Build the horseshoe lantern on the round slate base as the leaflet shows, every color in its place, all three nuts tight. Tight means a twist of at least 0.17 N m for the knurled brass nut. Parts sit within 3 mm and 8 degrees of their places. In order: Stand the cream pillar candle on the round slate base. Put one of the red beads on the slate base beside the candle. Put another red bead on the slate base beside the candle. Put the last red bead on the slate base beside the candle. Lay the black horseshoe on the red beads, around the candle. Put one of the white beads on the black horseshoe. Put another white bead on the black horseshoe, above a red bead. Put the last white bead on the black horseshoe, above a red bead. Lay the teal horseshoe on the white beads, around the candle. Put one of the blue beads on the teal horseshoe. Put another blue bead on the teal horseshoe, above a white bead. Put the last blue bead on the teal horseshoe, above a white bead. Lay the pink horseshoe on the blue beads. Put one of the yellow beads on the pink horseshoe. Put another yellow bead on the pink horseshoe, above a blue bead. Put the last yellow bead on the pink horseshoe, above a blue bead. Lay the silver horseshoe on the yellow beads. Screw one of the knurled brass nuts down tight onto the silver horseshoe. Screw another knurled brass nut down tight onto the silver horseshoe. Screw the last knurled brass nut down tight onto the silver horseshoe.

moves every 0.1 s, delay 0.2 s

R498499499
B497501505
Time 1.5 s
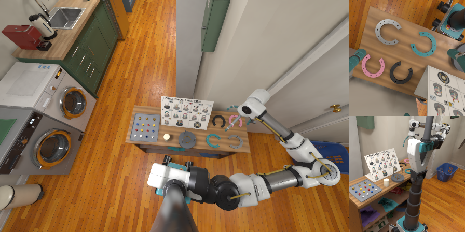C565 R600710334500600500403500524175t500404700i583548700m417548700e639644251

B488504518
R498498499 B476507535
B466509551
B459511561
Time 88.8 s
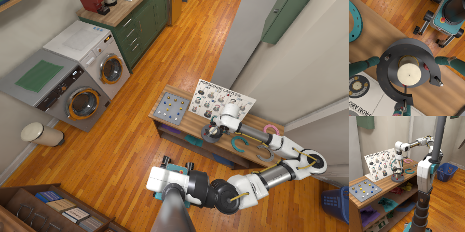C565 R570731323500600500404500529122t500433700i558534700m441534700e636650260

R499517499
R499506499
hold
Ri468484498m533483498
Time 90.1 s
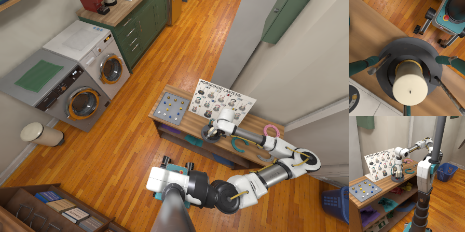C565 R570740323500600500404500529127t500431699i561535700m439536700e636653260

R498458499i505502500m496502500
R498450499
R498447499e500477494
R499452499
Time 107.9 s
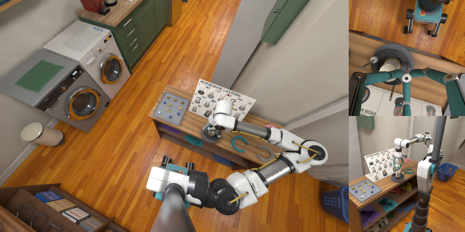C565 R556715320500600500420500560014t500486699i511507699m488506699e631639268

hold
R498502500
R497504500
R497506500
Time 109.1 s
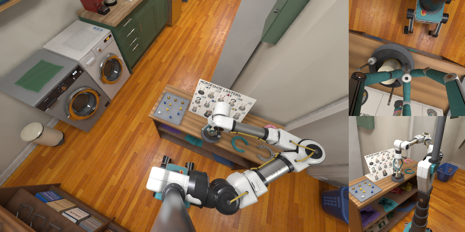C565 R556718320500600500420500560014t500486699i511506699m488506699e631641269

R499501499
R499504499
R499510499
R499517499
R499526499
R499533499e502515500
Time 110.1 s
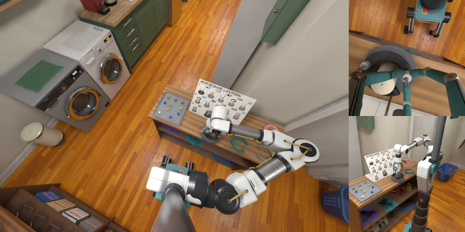C565 R556732320500600500420500560014t500486699i511506699m489507699e632648270

hold
hold
Rt500503499m508494496
hold
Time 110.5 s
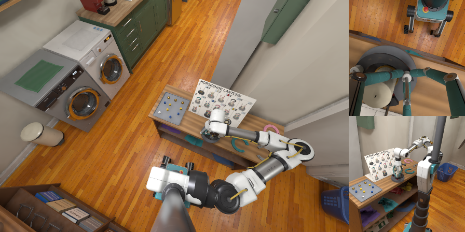C565 R556738320500600500420500560014t500486699i511506699m489507699e632651271

hold
R499500499t500502500i496498499m504497499
R499501499t500501500i501500500m500500501
Rt500499500m499501500
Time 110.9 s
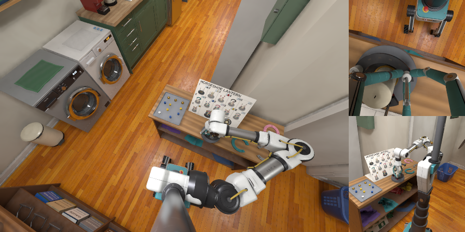C565 R556738320500600500420500560014t500486699i511506699m488506699e632651271

R499498499t500498500i501501500m499501500
R498485500t500497500i502501500m499501500
R498469500t500497500i502502500m498501500
R498448500i503502500m496502500
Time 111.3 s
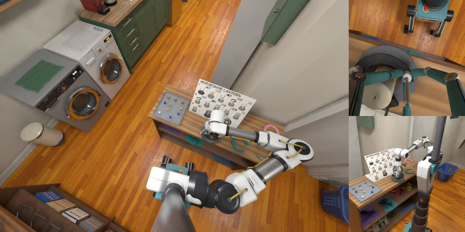C565 R556738319500600500420500560018t500484699i513507699m487508699e632651270

R496436501t500498500i503502500e500467493
R484437507e491463507
R468449516
R450470525t500499500
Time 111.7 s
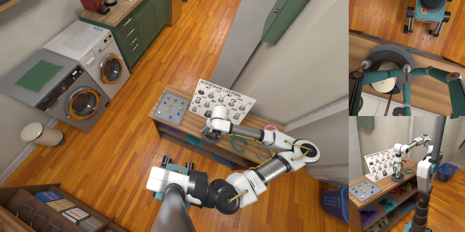C565 R555721320500600501420500560026t500481699i517510699m483510699e630641270

R438489532
R432503535
R431509536e449498556
R432511535
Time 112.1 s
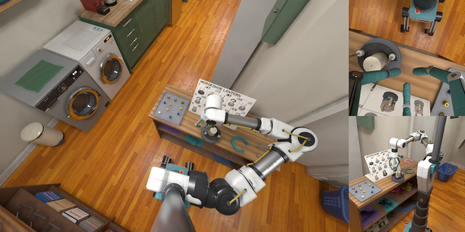C565 R539711329501600500420501560027t500480699i517510699m483510700e616634289

R433511535
R432512534
R432513535e440510538
R432513535e438509533
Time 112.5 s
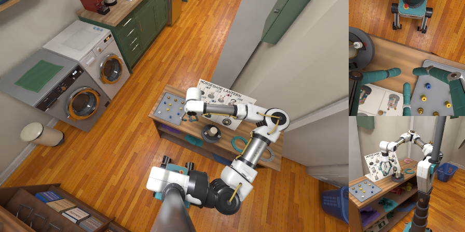C565 R516716341501600499420501560027t500480699i517510699m483510700e595635307

R433514535e436512529
R433514535e433513525
R433515534e431516521
R434520533
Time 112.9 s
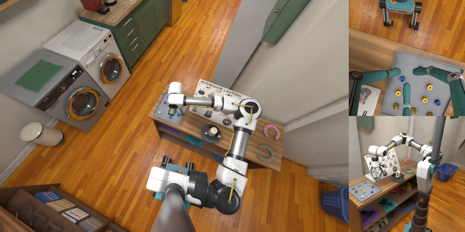C565 R492720353501600499420501560027t500480699i517510699m483510700e572638318

R438527531
R451537525
R465542518e459529503
R482539510e477523501
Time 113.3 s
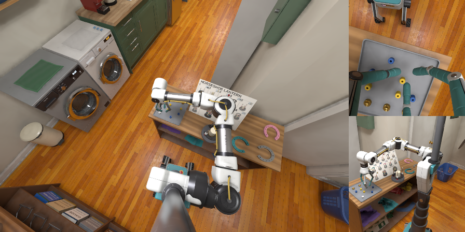C565 R470728365501600499420501560027t500480699i517510699m483510700e548647322

R493530504e491517500
R498517500e498510500
R500507499
hold
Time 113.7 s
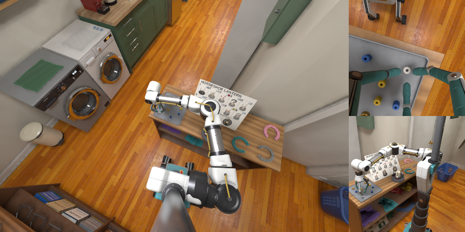C565 R464742369501600499420501560027t500480699i517510699m483510700e542653323

hold
hold
hold
hold
R500499499
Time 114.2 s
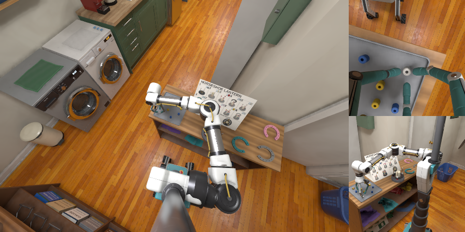C565 R464743369500600500420500560027t500480699i517510699m483510700e542654323

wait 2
R501510499
R501519499
R501523498
R500519499
R499511498
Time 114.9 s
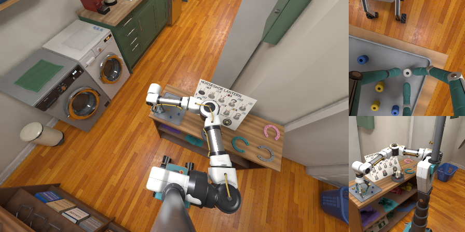C565 R465747369500600500420500560027t500480699i517510699m483510700e542657323

R499505499
hold
hold
hold
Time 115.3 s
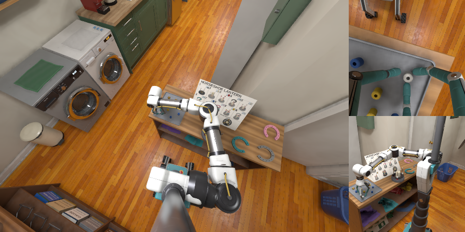C565 R465751369500600500420500560027t500480699i517510699m483510700e542659323

Rt500504500i497498500m504498500
hold
Rt500504500i497498500m504498500
Rt500504500i497498500m504498500
Rt500500501i499500500m502499499
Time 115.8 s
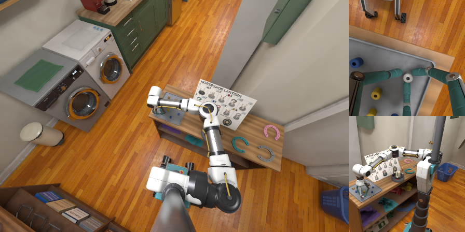C565 R465751369500600500420500560019t500484699i514508699m486508699e542659323

Rt500504499i494497498m507496498
Rt500506498i492495497m509495497
Rt500507498i491495497m509495497
R499491499
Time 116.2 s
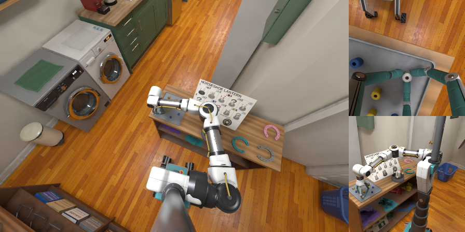C565 R465751369500600500420500560015t500486699i513507699m489506699e542659323

R500477499t500505498
R505459497e510475500
R515444494e522466499
R530440489e538463497
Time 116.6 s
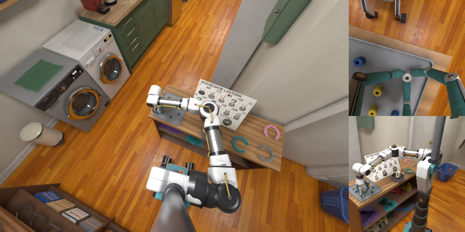C565 R465745368500600500420500560014t500486699i512507699m489506699e544655323

R546447484e553467494
R560459480e564473489
R567470478e569480485
R571478476e571485480
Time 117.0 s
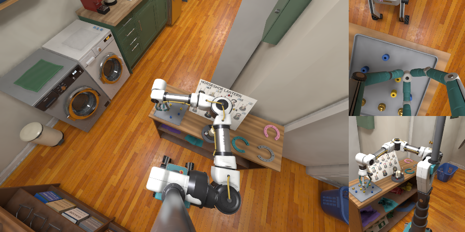C565 R479726364500600501420499560014t500486699i512507699m489506699e561642321

R572481475e569489476
R572482475e568490471
R571484475e566491466
R570484476e563492462
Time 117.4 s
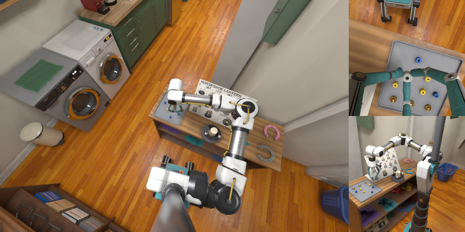C565 R504719356500600501420499560014t500486699i512507699m489506699e585637313

R570484476e559495459
R571486475e557498455
R572488475e556501450
R572490475e552502447
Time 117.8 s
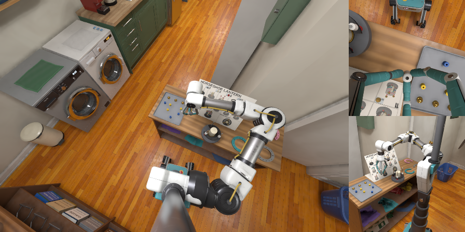C565 R529714348500600501420499560014t500486699i512507699m489506699e607635299

R572493475e548504444
R568496476
R563500479
R549504483
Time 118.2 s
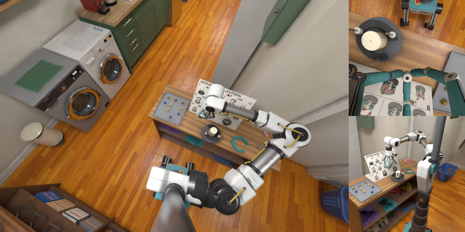C565 R554711340499600500420499560014t500486699i512507699m489506699e624636280

R532510488
R516510494
hold
R500502499
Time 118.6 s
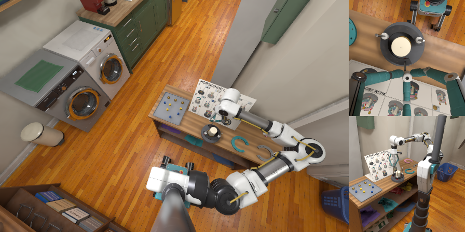C565 R568714336500600500420500560014t500486699i512507699m489506699e631640269

Rt500504499i491497497m509496496
hold
hold
hold
